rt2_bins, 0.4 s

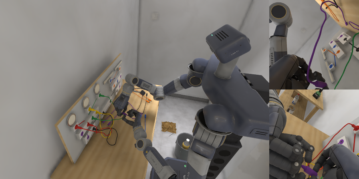R 505 -5 189, 5 -2 -100, 36 93 0, 1, tips 18 35 106, 19 56 107, 6 45 63, -10 43 56, -22 41 51. L 484 0 210, 92 -34 18, 35 94 0, 11, tips 18 -29 107, 18 -66 108, 6 -44 74, -10 -40 66, -22 -39 60. Base. Camera 302 626 878, 16 -79 -59, -98 -21 2

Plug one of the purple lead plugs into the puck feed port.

0 128 128 128 128 128 128 255 128 128 128 128 128 128 128 128 128 128 128 128 128 128 128 136 125 123 128 128 131 248 128 124 128 129 134 128 128 128 128 128 128 128 128 128 128 128 128 128
